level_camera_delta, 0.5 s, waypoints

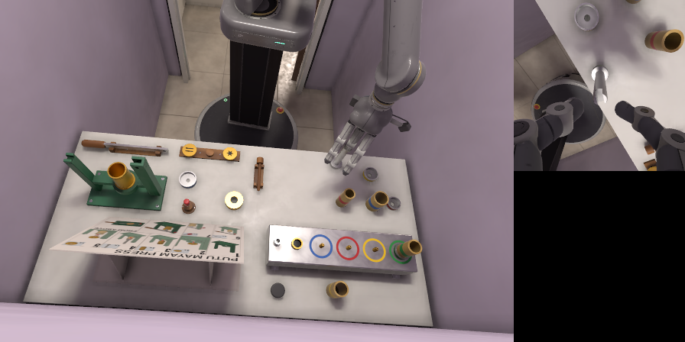R 363 786 490, 0 100 0, -56 0 -83, 37, tips 0 -31 176, 30 124 157, 0 29 178, -30 122 159. Base. Camera 1771, 7 90 42, 100 -8 0

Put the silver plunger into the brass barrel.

R500525500500500500500t500500499i500499500m500500500r500503497 B500500500
